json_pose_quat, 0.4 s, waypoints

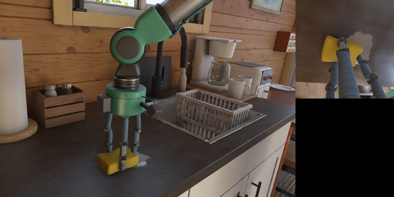R 848 55 176, 1 -1 -100, 17 -99 1, 61. Camera 789 621 524, 0 -95 -30, -100 -3 8
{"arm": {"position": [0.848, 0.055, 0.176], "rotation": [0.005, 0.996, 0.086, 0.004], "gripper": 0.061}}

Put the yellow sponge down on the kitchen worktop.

{"arm": {"position": [0.779, -0.005, 0.175], "rotation": [0.001, 0.997, 0.081, 0.004], "gripper": 0.060}}
